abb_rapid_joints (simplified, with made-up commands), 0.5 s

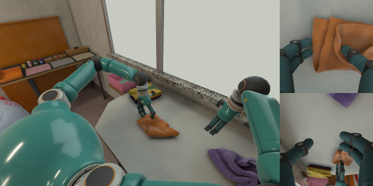R joints 115 83 -63 89 -68 87 29, 581 -263 134, 7 33 -94, -99 -9 -10, 49, tips 0 -33 145, 12 32 146, -12 33 146. L joints 128 59 -86 109 -79 74 -13, 487 55 29, 0 -15 -99, 0 -99 15, 55, tips 0 37 146, 12 -35 147, -12 -35 147. Torso joints 274. Base. Camera 105 -405 598, 50 66 -56, 77 -64 -8
T_ROB_R: MoveAbsJ [115.3,82.8,-63.3,88.8,-67.9,87.4,29.3], v10, fine, tool0;
T_ROB_R: g_MoveTo 49.0;
T_ROB_R: Set_thumb [0.0,-33.5,145.2];
T_ROB_R: Set_index [11.5,32.4,146.3];
T_ROB_R: Set_middle [-11.5,32.8,146.5];
T_ROB_L: MoveAbsJ [127.6,59.3,-85.5,109.5,-78.9,73.7,-12.9], v10, fine, tool0;
T_ROB_L: g_MoveTo 55.3;
T_ROB_L: Set_thumb [0.0,37.1,145.8];
T_ROB_L: Set_index [11.5,-35.3,146.9];
T_ROB_L: Set_middle [-11.5,-35.4,147.0];
Set_torso [274.3];
Set_base [0.0,0.0,0.0];

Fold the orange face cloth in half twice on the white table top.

T_ROB_R: MoveAbsJ [115.3,82.9,-63.3,88.8,-67.9,87.4,29.4], v10, fine, tool0;
T_ROB_R: g_MoveTo 49.2;
T_ROB_R: Set_index [11.5,32.5,146.3];
T_ROB_R: Set_middle [-11.5,32.7,146.5];
T_ROB_L: MoveAbsJ [129.6,58.2,-87.1,108.9,-79.0,77.1,-12.1], v20, fine, tool0;
T_ROB_L: g_MoveTo 73.5;
T_ROB_L: Set_thumb [0.0,45.7,145.8];
T_ROB_L: Set_index [11.5,-44.6,146.9];
T_ROB_L: Set_middle [-11.5,-44.7,147.0];
Set_base [0.0,-0.1,0.0];
